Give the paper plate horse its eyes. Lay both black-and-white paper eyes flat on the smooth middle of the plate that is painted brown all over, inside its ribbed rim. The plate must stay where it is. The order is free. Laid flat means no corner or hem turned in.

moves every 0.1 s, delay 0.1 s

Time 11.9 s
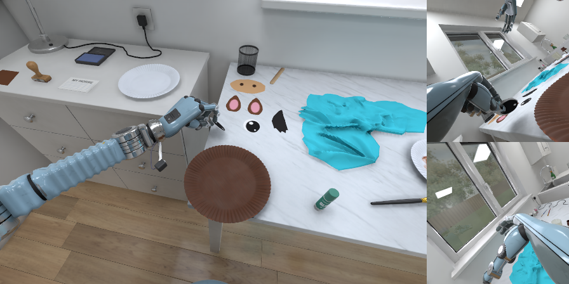C550 R577511336462530587591497541108t516523626i525655627m507655627r489656622l472656603e616541258 L501602354555576536436565459000t517425626i519411627m507433573r491438559l478438552e400583273

L506493455495501507500i501508497m500500496
L506497454496501505500t499492497m500500496r499498499
L505505455498501503500i502509497m500500496
L504512458499501502500m500500496
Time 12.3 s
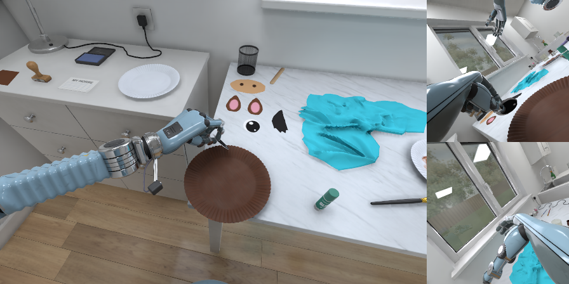C550 R577511336462530587591497541108t516523626i525655627m507655627r489656622l472656603e616541258 L503600333548583530431556455000t517425626i519411627m507431570r490436558l478438551e391574268

L502518468
L500521478
L498519488499500500500
L498513495
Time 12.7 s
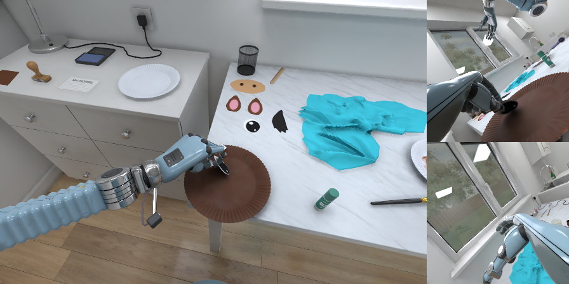C550 R577511336462530587591497541108t516523626i525655627m507655627r489656622l472656603e616541258 L504608321547583530430555455000t517425626i520411627m507431567r490435558l478438551e391580256

L499506498
L500502500
hold
hold
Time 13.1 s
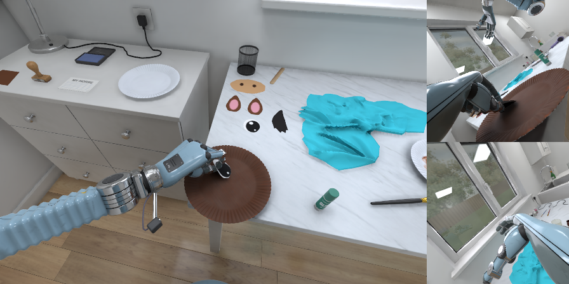C550 R577511336462530587591497541108t516523626i525655627m507655627r489656622l472656603e616541258 L503611320547584529430555455000t517425626i520411627m507431567r490435558l478438551e391582254

hold
hold
hold
L499498499t500493498i501508497
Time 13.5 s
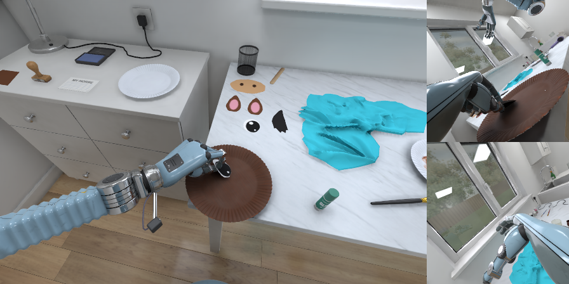C550 R577511336462530587591497541108t516523626i525655627m507655627r489656622l472656603e616541258 L503611320546584529430555455000t517425626i520411628m507431567r490435558l478438551e391582254

L498497498t499498501i499499499m500501504r500502503l501501503
L495496497t499505502i497485500m500500505r500501505l501501504
L492495495t499510500i496478499m500503511r500501512l501501507
L489495493t499507499i497480500m500501512
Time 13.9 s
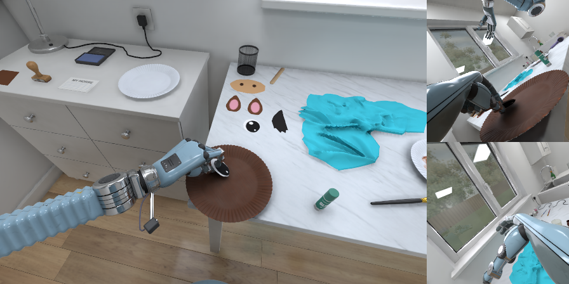C550 R577511336462530587591497541108t516523626i525655627m507655627r489656622l472656603e616541258 L502609319546584529430555455000t517428628i518403628m507430570r490437562l478439554e390581253

L488493493t500505499r500500507l501500503
L494484499t500503500i500497500m500498504l501500502
L502475508500500501500r500500502l501500502
L514476522m500500501l501500502
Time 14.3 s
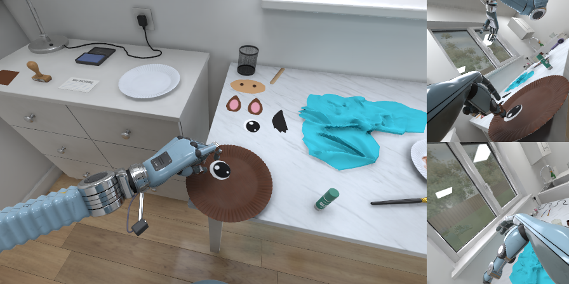C550 R577511336462530587591497541108t516523626i525655627m507655627r489656622l472656603e617541258 L498604318546584529430555455010t516436629i516388627m507430581r490437570l479439559e387576251

L523482533499500501500t500495498l501500502
L527488539499500501500t499497499l501500502
L528493540499500502500t499498499e523492552
L529497539l501500502e526493548
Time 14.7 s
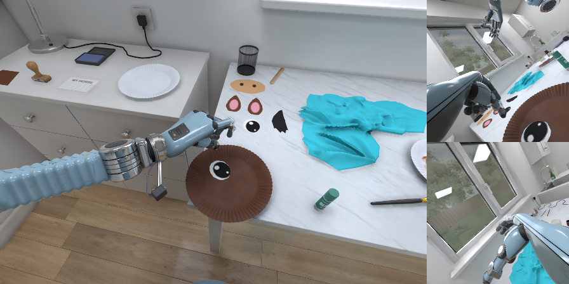C550 R577511336462530587591497541108t516523626i525655627m507655627r489656622l472656603e616541258 L508597333545585528428553454010t517436627i516388627m507429582r490437572l479439562e391571270

L530500539500500501500e529496542
L530504539500500501500e532499538
L529506539499500501500e533499534
L527508537499500501500
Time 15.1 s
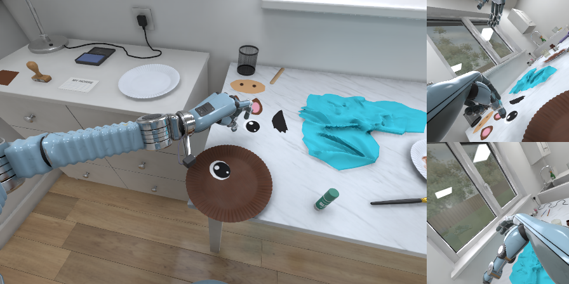C550 R577511336462530587591497541108t516523626i525655627m507655627r489656622l472656603e616541258 L521598350543586527427551454010t517436627i516388627m507429582r490437572l480439563e404569290

L525509532500500501500
L520510525500499501500
L514508518500499501500
L507505509
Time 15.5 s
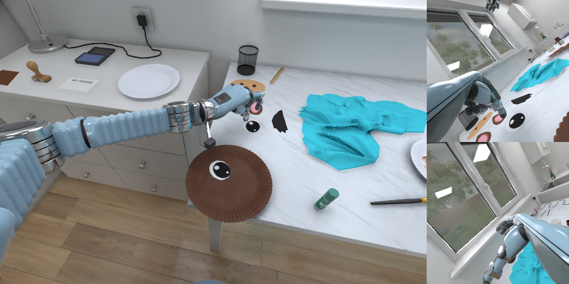C550 R577511336462530587591497541108t516523626i525655627m507655627r489656622l472656603e616541258 L531602363542587526427549453010t517436627i516388627m507430582r490437572l480439563e417569301

hold
hold
hold
L508507503
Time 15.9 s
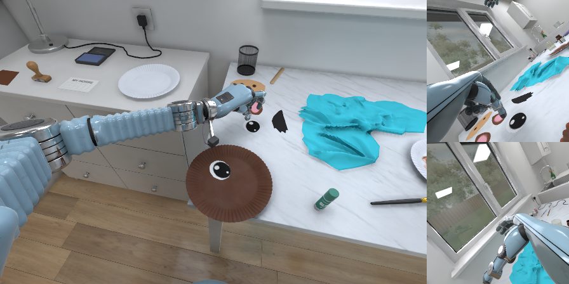C550 R577511336462530587591497541108t516523626i525655627m507655627r489656622l472656603e616541258 L532603365541587526427549453010t517436627i516388627m507430582r490437572l480439563e420569302

L514515506
L512518505
L506517503500500501500
L502513501
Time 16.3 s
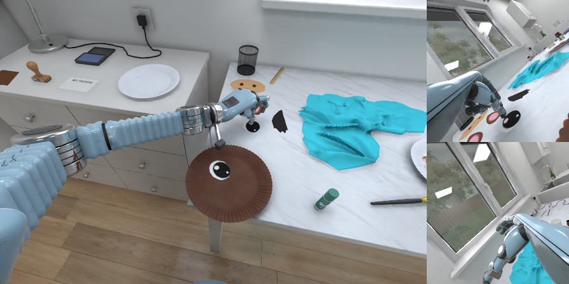C550 R577511336462530587591497541108t516523626i525655627m507655627r489656622l472656603e616541258 L537609367541587526426549453010t517436627i516388627m507430582r490437572l480439563e425573302

L500509500
L498505499
L496503499t499499500
L490503499t499500500
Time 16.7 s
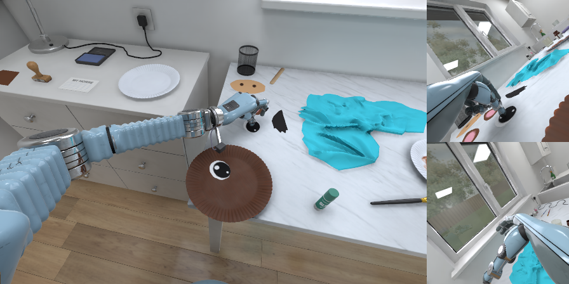C550 R577511336462530587591497541108t516523626i525655627m507655627r489656622l472656603e616541258 L537612367541588526426548453008t517434627i516388627m507430582r490437572l480439563e427575302

L483502498
L475502496
L470502495t498502500
L468502495
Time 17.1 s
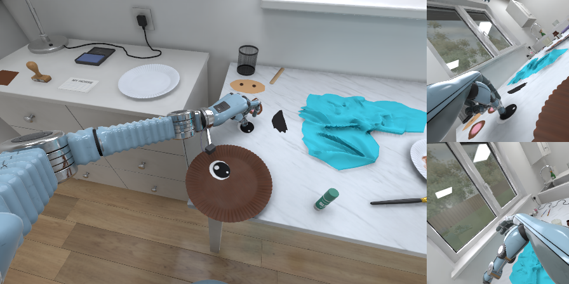C550 R577511336462530587591497541108t516523626i525655627m507655627r489656622l472656603e616541258 L529612366541588526426548453008t517433627i516388627m507430581r490437572l480439563e421575300

L467502495
L467502495t498502500
L468502495
L472502496
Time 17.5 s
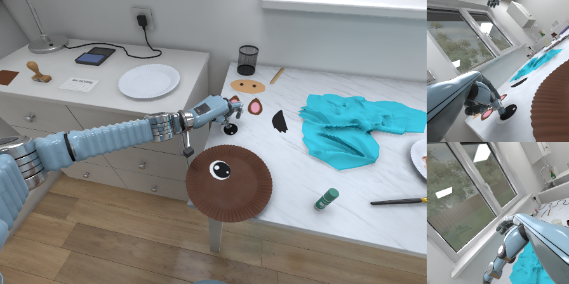C550 R577511336462530587591497541108t516523626i525655627m507655627r489656622l472656603e616541258 L514612364541587526426548453008t517434627i516388627m507430581r490437572l480439563e410572294

L476503496t498502500
L482503497
L488503498t498503499
L493502499
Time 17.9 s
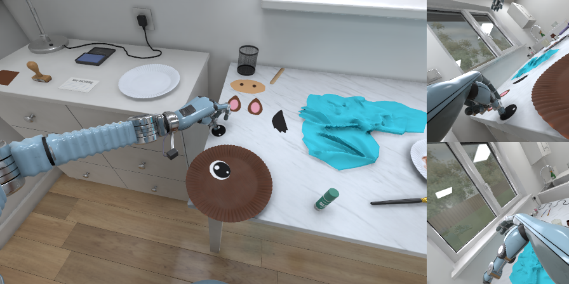C550 R577511336462530587591497541108t516523626i525655627m507655627r489656622l472656603e616541258 L506612362541587526426549453008t517433627i516388627m507430581r490437572l480439563e404570289

hold
hold
hold
L497502500t497504500
L494502501
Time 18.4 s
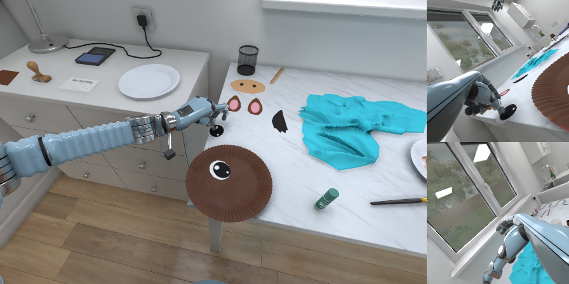C550 R577511336462530587591497541108t516523626i525655627m507655627r489656622l472656603e616541258 L505612362541588526426548453007t516433626i516388627m507430581r490437572l480439563e403569289

L494502501t497505500
L496501501t498504500
L498497500t498504500
L497493498501500499500
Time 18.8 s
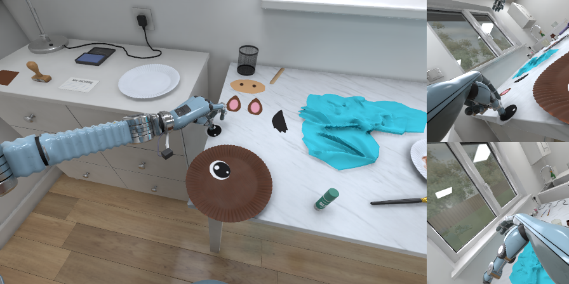C550 R577511336462530587591497541108t516523626i525655627m507655627r489656622l472656603e616541258 L503612362541588526426548453009t516435627i516388627m507430581r490437572l480439563e402568288

L491490491504501493500t499501500
L482492483508501487500t500499500
L474499480510500485500
L473504482509499485500
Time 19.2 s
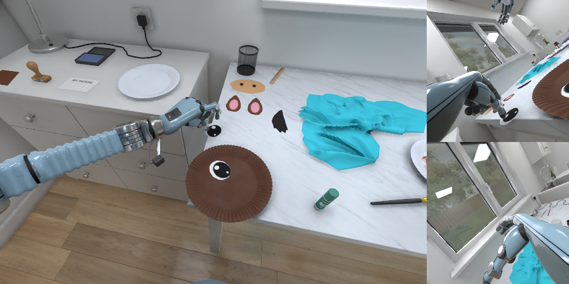C550 R577511336462530587591497541108t516523626i525655627m507655627r489656622l472656603e616541258 L498608357552579532433561458010t517435627i516388627m507431582r490437572l480439563e399574280

L483504490506499491500
L494502497
L500501500500500499500t500499500
R500500500
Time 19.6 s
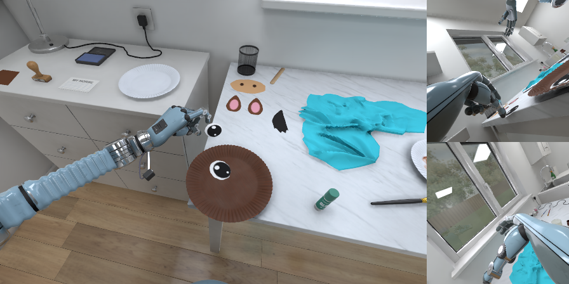C550 R577511336462530587591497541108t516523626i525655627m507655627r489656622l472656603e616541258 L492609354559571538440570462009t517435627i516388627m507431582r490437572l480439563e398584268

L500501500
L501507501m499500500
L503514502
L505517503
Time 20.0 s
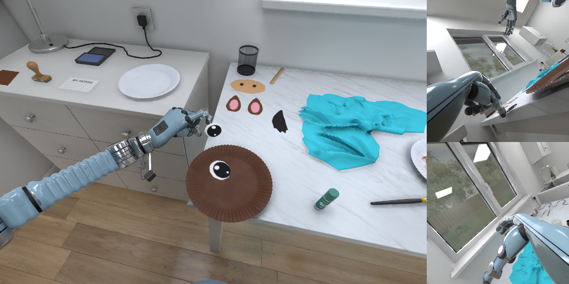C550 R577511336462530587591497541108t516523626i525655627m507655627r489656622l472656603e616541258 L492611354560571538441571462009t517435627i516388627m506430582r490437572l480439563e399585268

L507517504
L509513506
L509508506
L506505503t499500500m501501500
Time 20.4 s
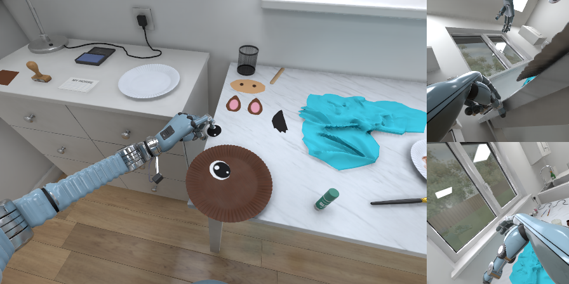C550 R577511336462530587591497541108t516523626i525655627m507655627r489656622l472656603e616541258 L496618357560571538441571462009t517435627i516388627m506430582r490437572l480439563e404589270

L502503501
R500499499
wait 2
Lt499496500i500505500
L499498500t500497500
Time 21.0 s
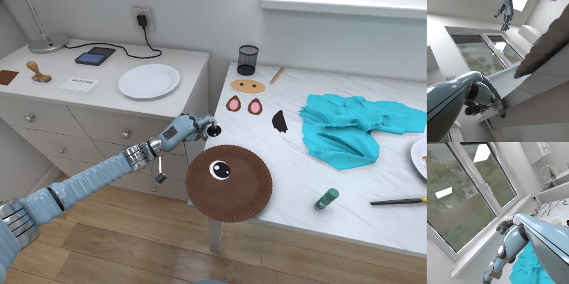C550 R577511336462530587591497541108t516523626i525655627m507655627r489656622l472656603e616541258 L497619357560571538441571462009t517435627i516388627m507431582r490437572l480439563e406590271

Lt499496501i500505500
L500498499t499494499i500505500
R500500500 L501497499t499494499i501505500
L500497500i501505500
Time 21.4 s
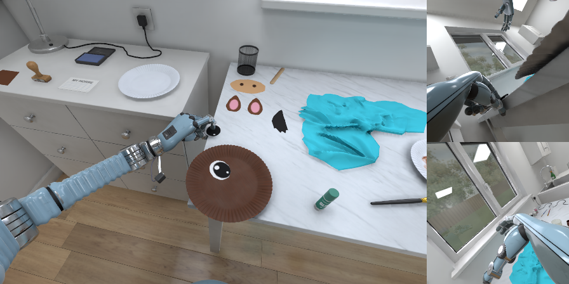C550 R577511336462530587591497541108t516523626i525655627m507655627r489656622l472656603e616541258 L496619357560571538440571462002t518430628i516392627m507431582r490437572l480439563e406589271

L500497500i501505500
Lt499503501i500504500
L500498500i500505500
L500497500i500505500
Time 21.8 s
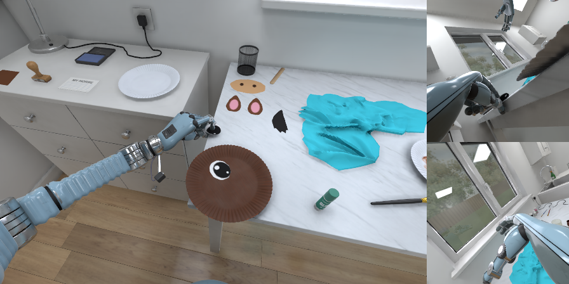C550 R577511336462530587591497541108t516523626i525655627m507655627r489656622l472656603e616541258 L497618357560571538440571462000t518428627i517397628m507431582r490437572l480439563e405589271

L500497499i500505500
L500497499i500505500
L500498500i500505500
L500498500i501505500
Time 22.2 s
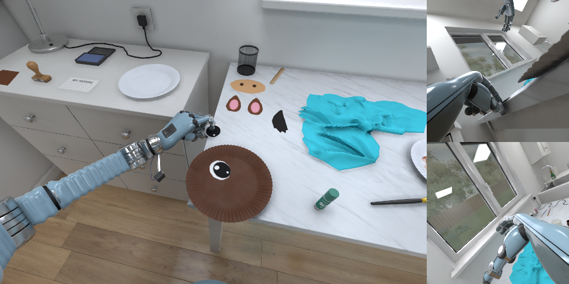C550 R577511336462530587591497541108t516523626i525655627m507655627r489656622l472656603e616541258 L496616357560571538440571462000t517430628i517401628m507432581r490437572l480439563e405589271

L500497500t499500500i501506499
L500497500
L500497500i500505500
L501497500i500505500
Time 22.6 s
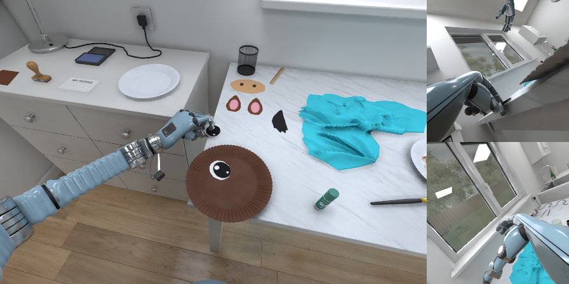C550 R577511336462530587591497541108t516523626i525655627m507655627r489656622l472656603e616541258 L497615357560571538440571462000t517431628i518406627m507432581r490437572l480439563e404588271

L501496501t499491498i500503499m500500499r500500498l500500499
L502494501t500487497i501507498m500501496r500501496l501500497
L504490501t500487496i501507497m500501496l501500496
L505486502t500491497i501505498m500501496r500500496l501500496
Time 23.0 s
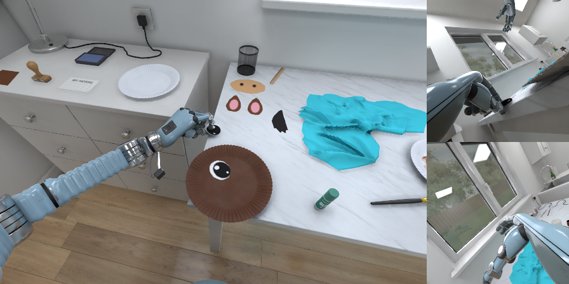C550 R577511336462530587591497541108t516523626i525655627m507655627r489656622l472656603e616541258 L497614358559571538440571462000t517427627i518409627m507430580r490437571l479439561e404587272

L507482503t499494498i500502499m500501496r500500496l501500497
L506480503m500501496r500500496l501500497
L503487502m500501496r500500496l500500497
Lm500501496r500500496l500500497
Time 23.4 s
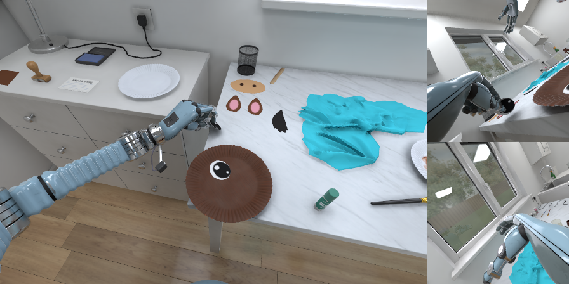C550 R577511336462530587591497541108t516523626i525655627m507655627r489656622l472656603e616541258 L499606359560571538440571462000t517424627i518409626m507430578r491438566l480439557e403584274

L500499500m500501496r499500496l500500497
Lm500501496l500499497
Lm500501496r499499498
Lm500501496r500498498
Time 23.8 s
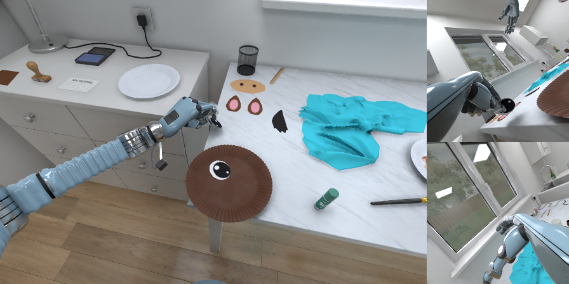C550 R577511336462530587591497541108t516523626i525655627m507655627r489656622l472656603e616541258 L500605359560571538440571462000t517424627i518409626m507429575r490438561l479438553e403584275

Lm500501496
Lm500501496
Lr499499499
Lm500501497
Lm500501497
hold
hold
Lm500502498
hold
hold
Lm500502498
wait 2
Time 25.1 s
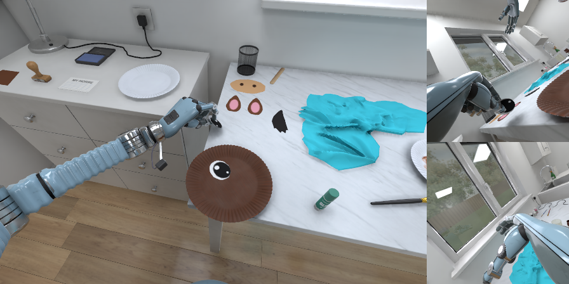C550 R577511336462530587591497541108t516523626i525655627m507655627r489656622l472656603e616541258 L500605359560571538440571462000t517424627i518408626m507430570r490436559l478438552e403584275

hold
hold
hold
hold
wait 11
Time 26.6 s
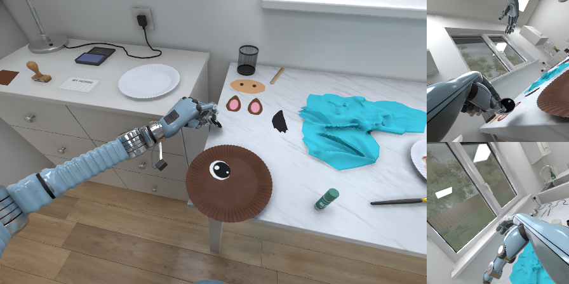C550 R577511336462530587591497541108t516523626i525655627m507655627r489656622l472656603e616541258 L500605359560571538440571462000t517424627i518408626m507430570r490436559l478438552e403584275

hold
hold
hold
hold
hold
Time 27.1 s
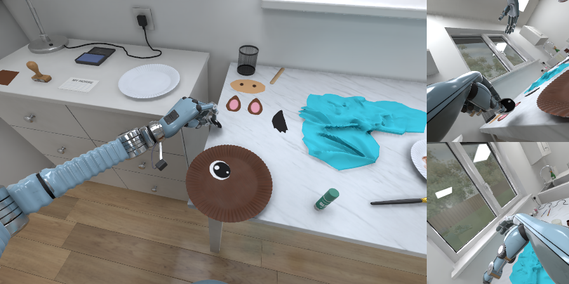C550 R577511336462530587591497541108t516523626i525655627m507655627r489656622l472656603e616541258 L500605359560571538440571462000t517424627i518408626m507430570r490436559l478438552e403584275

hold
hold
hold
hold
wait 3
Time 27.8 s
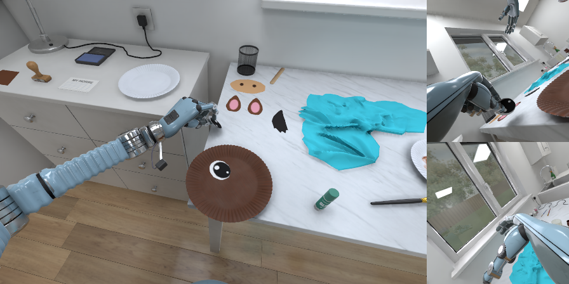C550 R577511336462530587591497541108t516523626i525655627m507655627r489656622l472656603e616541258 L500605359560571538440571462000t517424627i518408626m507430570r490436559l478438552e403584275

hold
hold
hold
hold
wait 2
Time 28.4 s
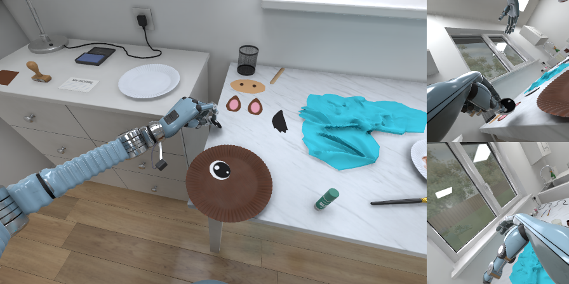C550 R577511336462530587591497541108t516523626i525655627m507655627r489656622l472656603e616541258 L500605359560571538440571462000t517424627i518408626m507430570r490436559l478438552e403584275

hold
hold
hold
hold
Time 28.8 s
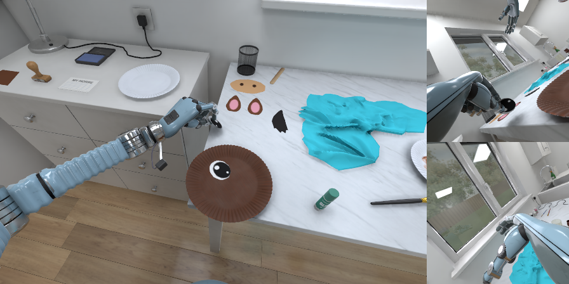C550 R577511336462530587591497541108t516523626i525655627m507655627r489656622l472656603e616541258 L500605359560571538440571462000t517424627i518408626m507430570r490436559l478438552e403584275

hold
hold
hold
hold
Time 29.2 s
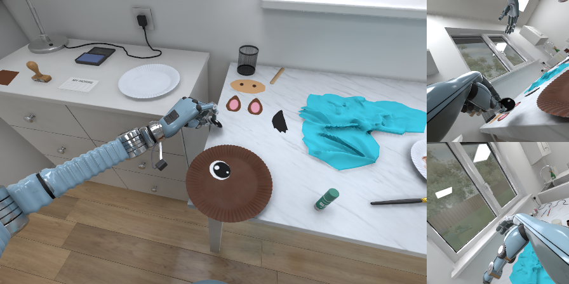C550 R577511336462530587591497541108t516523626i525655627m507655627r489656622l472656603e616541258 L500605359560571538440571462000t517424627i518408626m507430570r490436559l478438552e403584275

hold
hold
hold
hold
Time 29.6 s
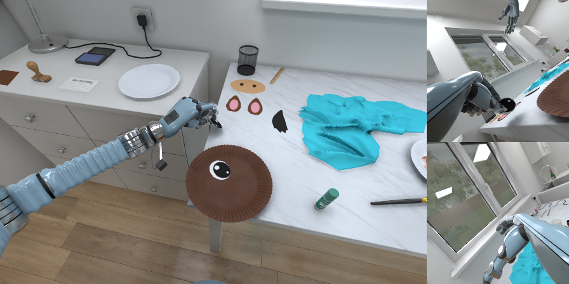C550 R577511336462530587591497541108t516523626i525655627m507655627r489656622l472656603e616541258 L500605359560571538440571462000t517424627i518408626m507430570r490436559l478438552e403584275

hold
hold
hold
hold
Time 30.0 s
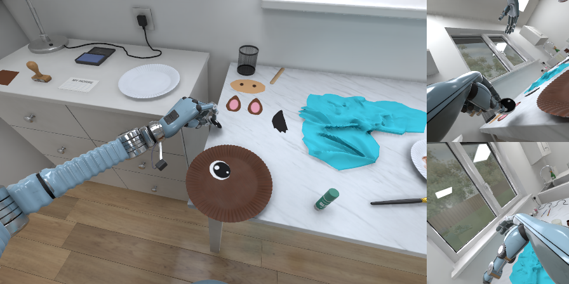C550 R577511336462530587591497541108t516523626i525655627m507655627r489656622l472656603e616541258 L500605359560571538440571462000t517424627i518408626m507430570r490436559l478438552e403584275

hold
hold
hold
hold
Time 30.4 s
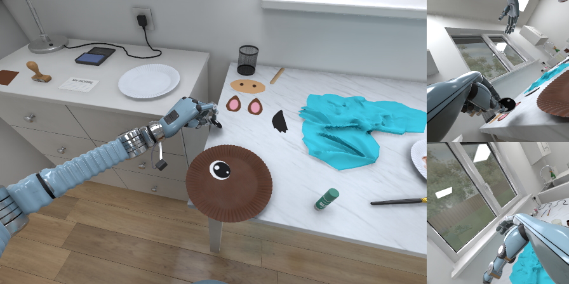C550 R577511336462530587591497541108t516523626i525655627m507655627r489656622l472656603e616541258 L500605359560571538440571462000t517424627i518408626m507430570r490436559l478438552e403584275

hold
hold
hold
hold
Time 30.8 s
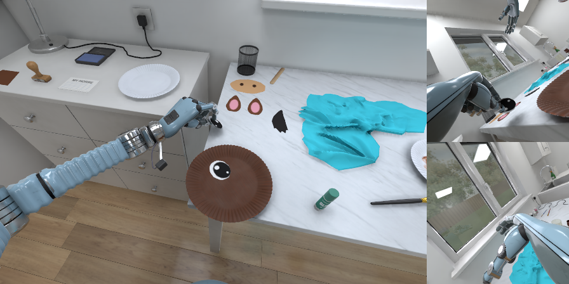C550 R577511336462530587591497541108t516523626i525655627m507655627r489656622l472656603e616541258 L500605359560571538440571462000t517424627i518408626m507430570r490436559l478438552e403584275

hold
hold
hold
hold
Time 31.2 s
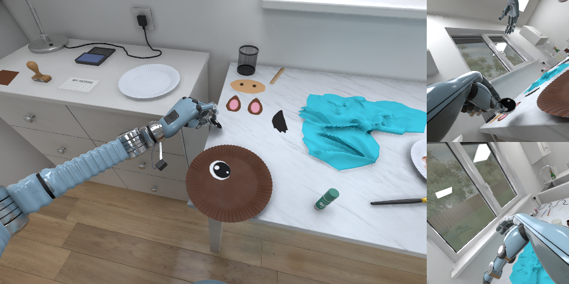C550 R577511336462530587591497541108t516523626i525655627m507655627r489656622l472656603e616541258 L500605359560571538440571462000t517424627i518408626m507430570r490436559l478438552e403584275

hold
hold
hold
hold
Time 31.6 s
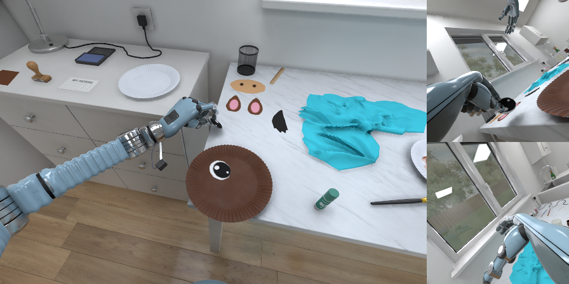C550 R577511336462530587591497541108t516523626i525655627m507655627r489656622l472656603e616541258 L500605359560571538440571462000t517424627i518408626m507430570r490436559l478438552e403584275

hold
hold
hold
L503496489499500503500
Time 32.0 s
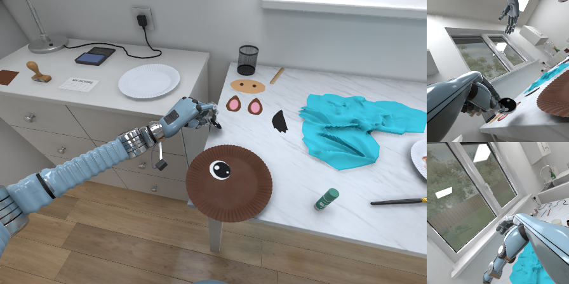C550 R577511336462530587591497541108t516523626i525655627m507655627r489656622l472656603e616541258 L500605359560571538440571462000t517424627i518408626m507430570r490436559l478438552e403584275

L507492477497500505500
L511489467496500506500i501504500r500499499
L513489461496501506500t500494498i501505499m500501497l500500499
L514492458497501506500t500493498i501506499
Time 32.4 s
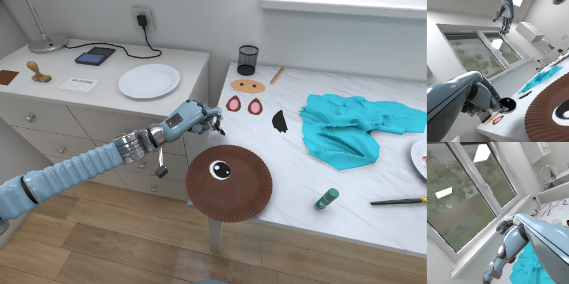C550 R577511336462530587591497541108t516523626i525655627m507655627r489656622l472656603e616541258 L503602348554577535435564459000t517424627i519409627m507430570r490436559l478438552e398581272

L515494457497500505500t500492497i501506498r500499499
L515496457497500504500t500491497i501507498
L515498457498501503500i501508498
L514502458499501502500t500491497
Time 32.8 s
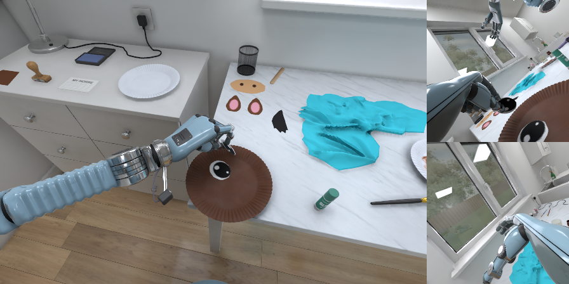C550 R577511336462530587591497541108t516523626i525655627m507655627r489656622l472656603e616541258 L509600329548582531431557456000t517424627i519409627m507429569r490435558l478438551e394580266

L513505458499501501500e503513482
L511510461499501501500e504513479
L508514467
L504517477
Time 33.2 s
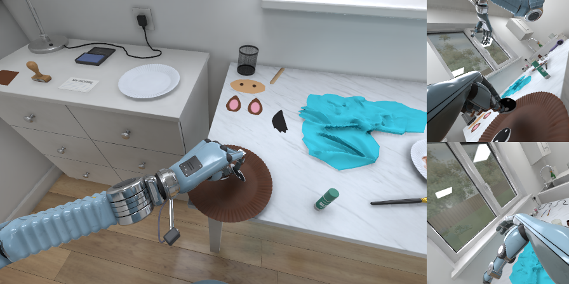C550 R577511336462530587591497541108t516523626i525655627m507655627r489656622l472656603e616541258 L515604311546584530429555455000t517424627i518409627m507429569r490435558l478438551e396587257

L500517486t500492497i501507498l501499499
L497514493i501506498
L495510496t500495498i501503499
L497505498l501500500
